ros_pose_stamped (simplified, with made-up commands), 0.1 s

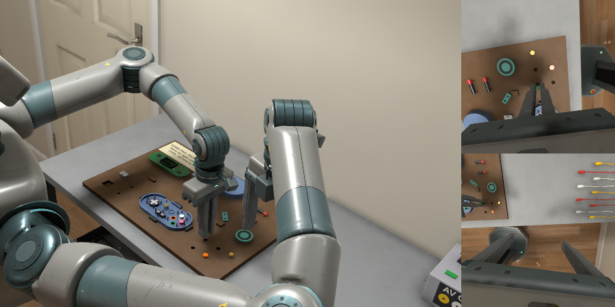R 443 -367 278, 0 0 -100, 0 -100 0, 128. L 516 -54 47, 0 0 -100, -98 -18 0, 12. Base. Camera -91 -901 945, 52 66 -54, 81 -58 6
right_pose: {position: {x: 0.4431, y: -0.3671, z: 0.2777}, orientation: {x: -1.000, y: 0.000, z: 0.001, w: 0.001}}
right_gripper: {position: 0.1280}
left_pose: {position: {x: 0.5160, y: -0.0537, z: 0.0469}, orientation: {x: -0.768, y: 0.641, z: 0.002, w: 0.000}}
left_gripper: {position: 0.0116}
base: {forward: 0.0000, left: 0.0000, turn_left: 0.000}

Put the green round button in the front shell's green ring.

right_pose: {position: {x: 0.4430, y: -0.3670, z: 0.2778}, orientation: {x: -1.000, y: 0.000, z: 0.001, w: 0.000}}
left_pose: {position: {x: 0.5065, y: -0.0318, z: 0.0636}, orientation: {x: -0.768, y: 0.640, z: 0.002, w: 0.000}}
left_gripper: {position: 0.0090}
base: {forward: 0.0000, left: 0.0001, turn_left: 0.000}
